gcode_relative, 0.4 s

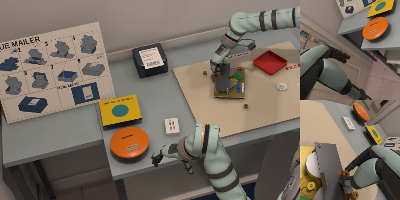R 425 -440 69, 0 0 -100, 59 81 0, 6, tips 13 27 105, 13 52 106, 6 38 52. L 392 103 193, 0 0 -100, -100 0 0, 81, tips 13 10 103, 18 -89 104, 3 -89 105. Base. Camera 84 775 1222, 33 -62 -71, -92 -39 -8

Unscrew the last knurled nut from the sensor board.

T1 G91 G1 X-1.3 Y-0.2 Z-0.8 A-0.1 B0.3 C-35.7 S12.0
T1 M100 (thumb) 0.7 -3.6 0.1
T1 M100 (index) -0.2 4.8 -0.8
T2 G91 G1 X-0.3 Y0.2 Z0.1
